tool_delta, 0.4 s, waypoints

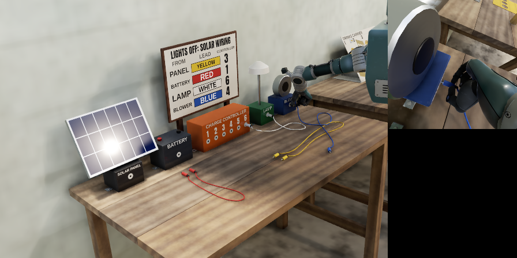R 453 735 2020, -34 93 14, 75 17 64, 1, tips 17 35 106, 18 56 108, 7 45 63, -10 43 56, -22 42 51. Base. Camera 770, -3 37 93, 100 8 0

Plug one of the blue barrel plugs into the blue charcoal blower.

R505499501500500500499t503520488i504481487m500500500r501500500l500500500 B500500500
